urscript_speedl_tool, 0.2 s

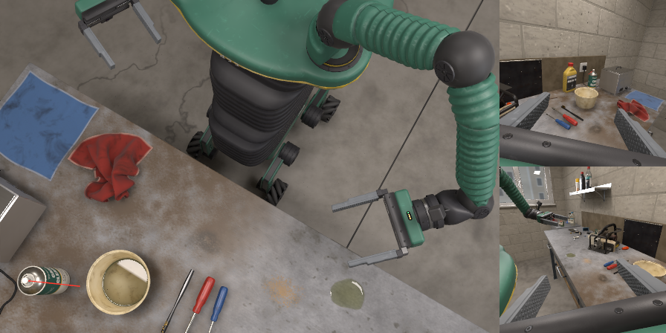R -261 1026 509, 57 21 -79, -77 -19 -60, 110. L 193 1035 100, -95 18 -24, -22 13 97, 107. Camera 2240, 0 97 23, 100 0 0

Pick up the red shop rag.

speedl(in_tool([0.000, 0.000, 0.000, 0.00, 0.00, 0.00]), a=5) # right
rq_move(0) # right
speedl(in_tool([-0.009, 0.094, 0.148, -0.03, -0.16, -0.05]), a=5) # left
rq_move(7) # left
